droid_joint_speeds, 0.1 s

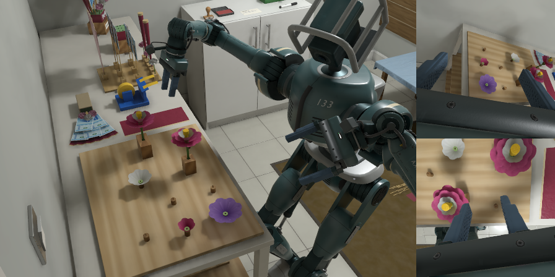R joints 133 75 -102 112 -80 100 39, 407 -365 299, 30 -1 -95, -4 -100 0, 45. L joints 56 68 -2 137 92 -81 -133, 378 220 386, 75 -49 -45, -41 -87 27, 110. Torso joints 332. Base. Camera 932 735 1021, -41 -68 -61, -84 55 -4

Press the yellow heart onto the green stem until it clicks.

done
